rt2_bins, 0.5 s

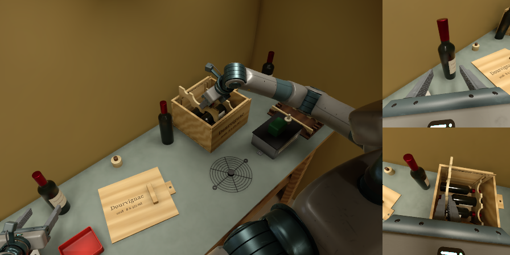R 712 12 207, 51 17 -85, 32 -95 0, 8. L 581 699 118, 82 -29 -50, -34 -94 0, 86. Base. Camera -34 425 989, 61 -29 -73, -45 -90 -2

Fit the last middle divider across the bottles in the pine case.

0 128 128 118 128 128 128 255 128 128 128 128 128 128 84 128 128 128
